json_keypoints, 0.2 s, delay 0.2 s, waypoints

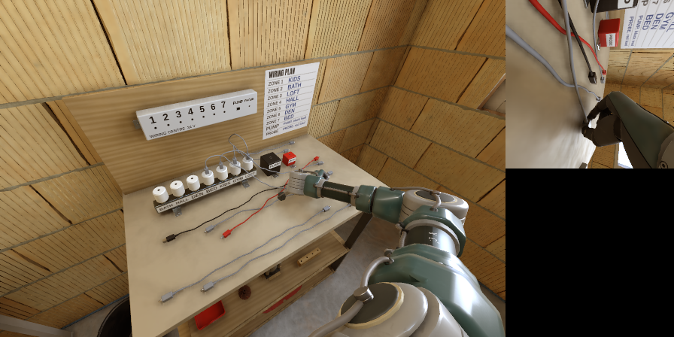R 415 -591 12, -46 -60 -66, 79 -61 0, 0, tips 15 38 124, 15 62 126, 6 44 72, -10 40 64, -21 39 58. Base. Head -33 41. Camera 123 -51 599, 64 -41 -65, -54 -84 0
{"arm": {"points": [469.6, -519.1, 91.6, 406.9, -584.5, 12.3, 422.8, -596.7, 12.3], "thumb": [14.8, 38.2, 124.4], "index": [15.2, 62.0, 125.9], "middle": [6.4, 43.8, 72.1], "ring": [-9.6, 40.2, 63.9], "little": [-21.1, 39.1, 58.2]}, "base": [0.0, 0.0, 0.000], "head": [-0.574, 0.710]}

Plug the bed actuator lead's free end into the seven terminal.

{"arm": {"points": [470.1, -519.5, 96.6, 406.8, -584.4, 17.3, 422.8, -596.8, 17.2], "thumb": [16.6, 54.3, 118.2], "index": [18.2, 43.0, 118.8], "middle": [6.5, 43.9, 67.6], "ring": [-9.6, 40.2, 59.5], "little": [-20.1, 39.1, 55.2]}, "base": [0.0, -0.1, -0.001], "head": [-0.572, 0.710]}
